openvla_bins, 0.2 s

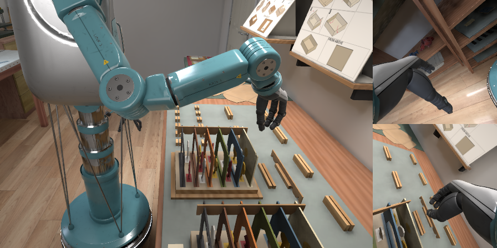R 216 2 646, -4 86 50, 82 -26 51, 15, tips 15 32 124, 21 62 126, 4 62 125. L -337 33 1410, -7 87 49, -97 6 -23, 96, tips 15 12 123, 21 -106 124, 4 -106 125. Base. Camera 1317, 5 -87 -49

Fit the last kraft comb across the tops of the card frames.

144 131 124 126 153 144 41 128 128 128 128 128 128 128 128 128 128 128 128 128 128 128 255 128 128 128 128 128 128 128 128 128 128 128 128
